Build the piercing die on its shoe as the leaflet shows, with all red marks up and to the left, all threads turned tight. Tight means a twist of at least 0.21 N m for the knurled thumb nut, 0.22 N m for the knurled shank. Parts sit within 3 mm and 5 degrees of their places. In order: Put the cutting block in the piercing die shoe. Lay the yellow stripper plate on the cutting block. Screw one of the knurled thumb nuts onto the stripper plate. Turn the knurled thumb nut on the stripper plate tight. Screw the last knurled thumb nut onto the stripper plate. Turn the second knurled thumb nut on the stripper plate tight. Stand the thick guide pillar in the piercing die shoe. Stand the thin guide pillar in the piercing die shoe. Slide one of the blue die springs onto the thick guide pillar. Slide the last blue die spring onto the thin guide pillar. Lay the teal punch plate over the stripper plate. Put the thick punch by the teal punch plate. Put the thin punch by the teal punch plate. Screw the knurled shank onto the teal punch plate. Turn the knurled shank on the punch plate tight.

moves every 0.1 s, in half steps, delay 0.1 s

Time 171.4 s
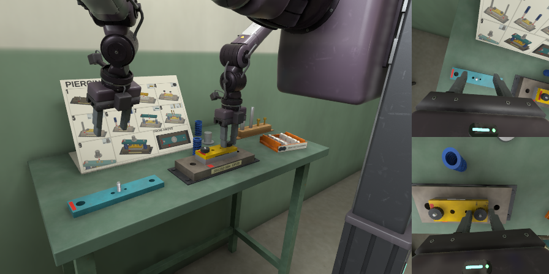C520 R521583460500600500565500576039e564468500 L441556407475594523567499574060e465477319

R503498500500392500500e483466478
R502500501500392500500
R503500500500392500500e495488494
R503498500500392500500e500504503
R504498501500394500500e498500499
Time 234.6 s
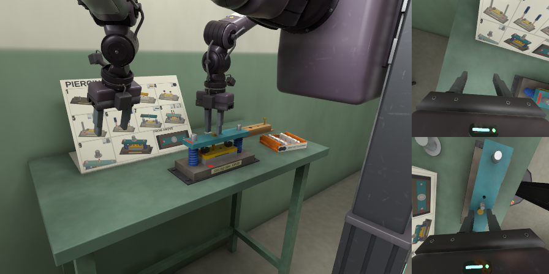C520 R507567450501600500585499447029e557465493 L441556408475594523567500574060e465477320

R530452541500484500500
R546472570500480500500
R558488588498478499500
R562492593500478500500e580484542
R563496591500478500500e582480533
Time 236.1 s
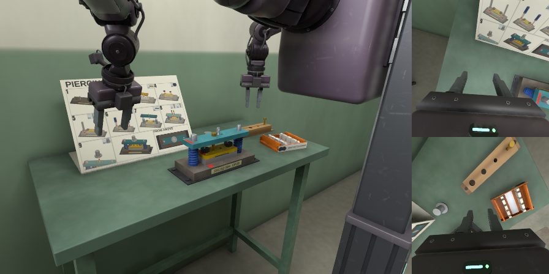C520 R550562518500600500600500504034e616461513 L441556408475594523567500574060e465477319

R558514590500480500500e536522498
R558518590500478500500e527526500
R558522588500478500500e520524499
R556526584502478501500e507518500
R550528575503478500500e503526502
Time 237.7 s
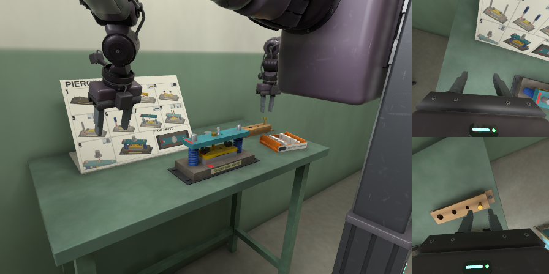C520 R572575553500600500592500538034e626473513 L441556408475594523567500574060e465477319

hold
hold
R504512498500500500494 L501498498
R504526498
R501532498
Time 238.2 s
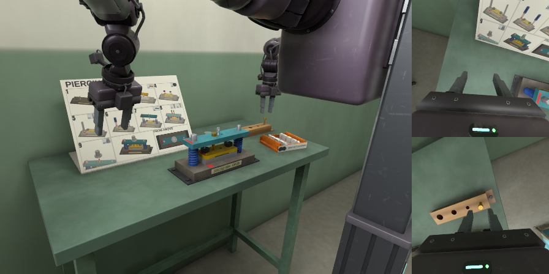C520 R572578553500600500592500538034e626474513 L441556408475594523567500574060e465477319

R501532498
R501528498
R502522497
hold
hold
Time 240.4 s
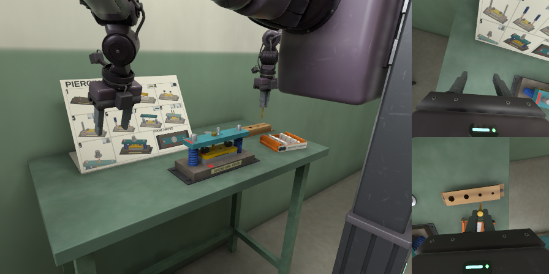C520 R565566540499600500580500560013e629471512 L441556408475594523567500574060e465477319

R448470407498464499500
R448472407498464499500
R448474407497464500500e454480506
R448478407499464502500e443474504
R447478406499464502500
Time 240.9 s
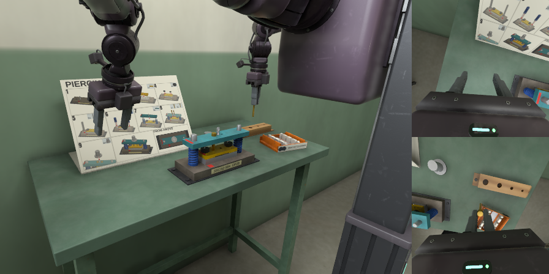C520 R550558515500600500554500584013e621466513 L441556408475594523567500574060e465477320

R448478404500466500500
R448480404498466499500e422472496
R447482406497464500500e416462487
R447482409499464502500e417468483
R448484407500464500500e415478479
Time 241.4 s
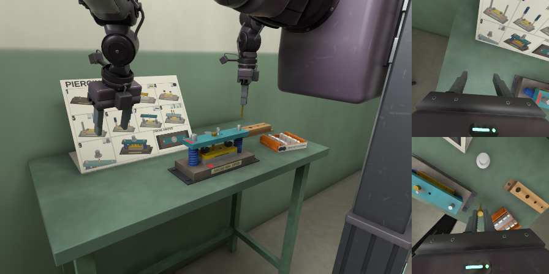C520 R534553488500600500523500597013e602458512 L441556408475594523567500574060e465476320

R449488405500464500500
R447492406499464502500
R448496407497466500500
R455504419499466502500
R465514436499468502500
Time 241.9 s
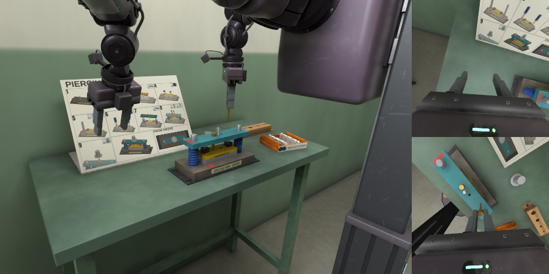C520 R518551460501600499485501599013e573454502 L441556408475594523567500574060e465477320

R481520462500472500500
R496522485500480500500
R502514497499490502500
R504504501
hold
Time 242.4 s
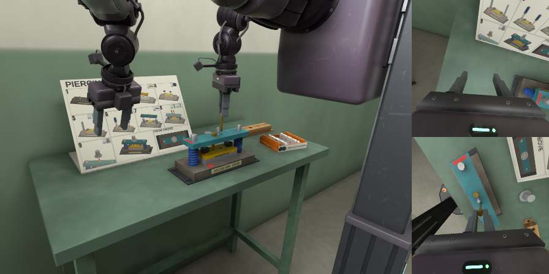C520 R515556455501600499470501595013e567456499 L441556408475594523567500574060e465477320

hold
hold
hold
hold
hold
R504498501
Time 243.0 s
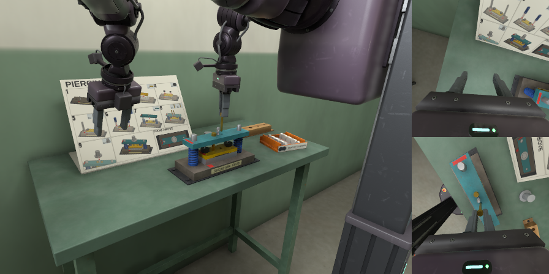C520 R515556455501600499470501595013e567456499 L441556408475594523567500574060e465477320

R504498501
hold
hold
R504504501
R504508501
R503510500
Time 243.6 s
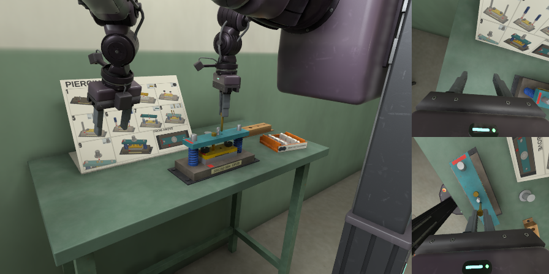C520 R515556455501600499470501595013e567457499 L441556408475594523567500574060e465477320

R503508500
R504508498
R504508498
R504506501
R504506501498500499500
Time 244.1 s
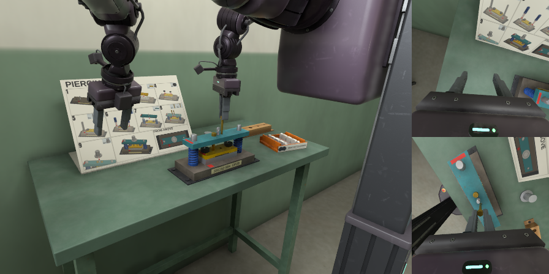C520 R515558455500600499470501595013e567458499 L441556408475594523567500574060e465477320

hold
hold
R506496499
R506488499e501486496
R503488500e499486494
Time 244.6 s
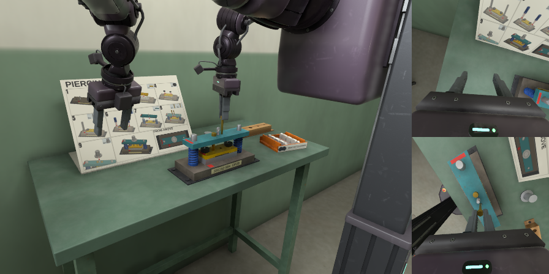C520 R515558455501600499470501595013e567458499 L441556408475594523567500574060e465477320

Re500498500
hold
hold
R504502501
R504508501
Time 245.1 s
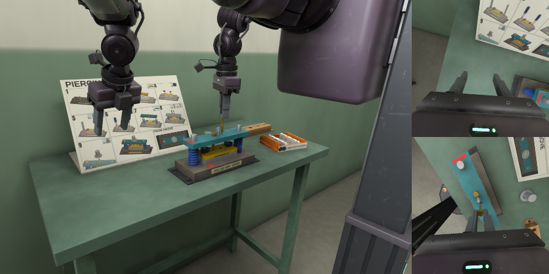C520 R515557455501600499470502595013e567456499 L441556408475594523567500574060e465477320

R503510500
R503510500
hold
hold
hold
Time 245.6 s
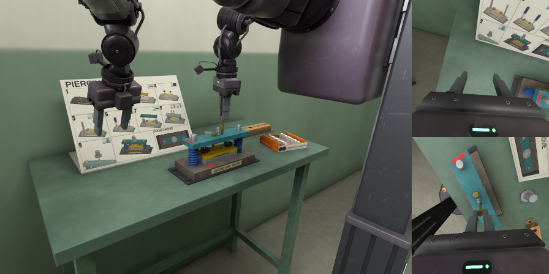C520 R515558455501600499470501595013e567457499 L441556408475594523567500574060e465477320

R504496501
R504488501
R503488500
hold
hold
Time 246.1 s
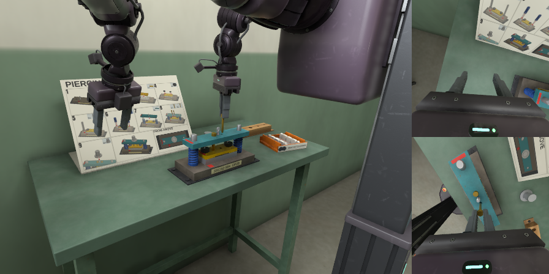C520 R515557455501600499470502595013e567457499 L441556408475594523567500574060e465477320

R503498500
hold
R503504502
R503508502
R504510501
R503508500
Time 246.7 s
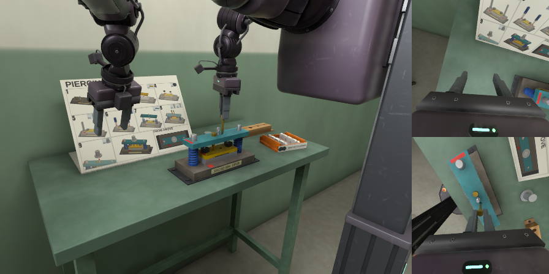C520 R516558456501600499470502595013e567457499 L441556408475594523567500574060e465477320

R503506500
hold
hold
R503496500499500502500
R504488501
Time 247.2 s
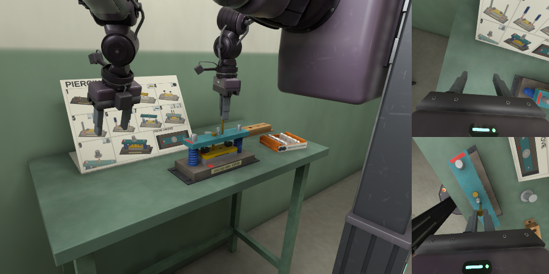C520 R515558456501600499470501595013e567457499 L441556408475594523567500574060e465477320

R504488501
hold
hold
hold
R503502500
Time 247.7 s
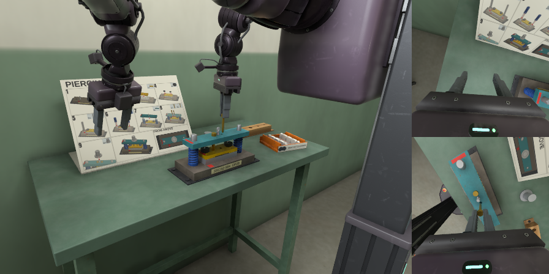C520 R516557456500600498470502595013e568457500 L441556408475594523567500574060e465477320

R503508500
R504510501
R504508501
R504506498
hold
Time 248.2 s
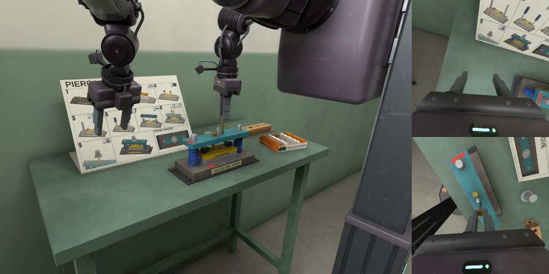C520 R516558456500600499470501595013e568458500 L441556408475594523567500574060e465477320

hold
R504496501
R504488501
R503488500
R504492498
